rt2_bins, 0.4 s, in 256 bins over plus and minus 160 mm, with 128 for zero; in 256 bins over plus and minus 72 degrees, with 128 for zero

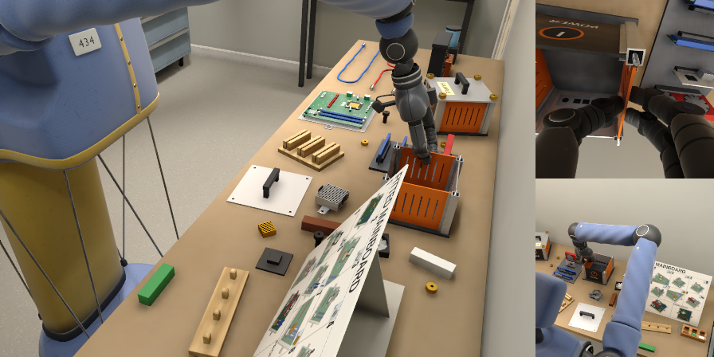R 846 199 109, 38 7 -92, -7 100 4, 0, tips 0 -11 176, 15 10 178, -15 8 178. Base. Camera 837 -772 662, -30 76 -57, 93 37 1

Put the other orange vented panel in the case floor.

0 128 128 124 128 128 128 254 128 128 128 128 128 128 128 128 128 128 128 128
